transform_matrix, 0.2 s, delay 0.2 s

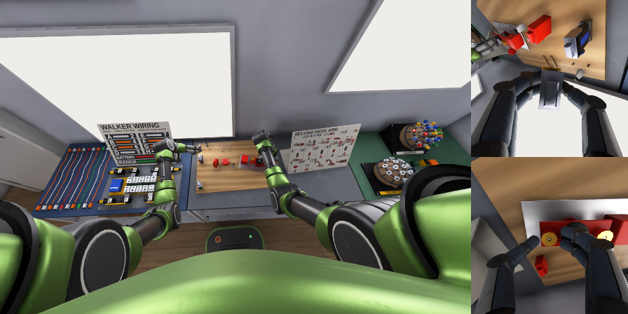R 553 -244 810, 0 1 -100, 24 97 1, 33, tips 0 -25 146, 12 26 147, -12 24 147. L 634 192 878, 25 -73 -64, 51 66 -56, 13, tips 0 15 145, 12 -14 146, -12 -15 146. Base. Camera 101 -5 1703, 49 -4 -87, -8 -100 0
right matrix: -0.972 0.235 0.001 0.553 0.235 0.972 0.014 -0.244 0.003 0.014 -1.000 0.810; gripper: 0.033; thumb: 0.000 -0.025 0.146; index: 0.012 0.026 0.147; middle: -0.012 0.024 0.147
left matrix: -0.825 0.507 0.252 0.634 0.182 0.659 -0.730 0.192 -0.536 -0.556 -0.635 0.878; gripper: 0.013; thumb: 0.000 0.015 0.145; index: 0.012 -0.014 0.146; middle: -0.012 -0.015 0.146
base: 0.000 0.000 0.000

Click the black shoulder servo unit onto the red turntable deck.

right matrix: -0.753 -0.658 0.000 0.553 -0.658 0.753 0.004 -0.244 -0.003 0.003 -1.000 0.812; gripper: 0.030; thumb: 0.000 -0.024 0.146; index: 0.012 0.024 0.147; middle: -0.012 0.023 0.147
left matrix: -0.824 0.507 0.252 0.634 0.181 0.659 -0.730 0.192 -0.536 -0.556 -0.635 0.878; gripper: 0.000; thumb: 0.000 -0.014 0.129; index: 0.012 0.013 0.131; middle: -0.012 0.011 0.132
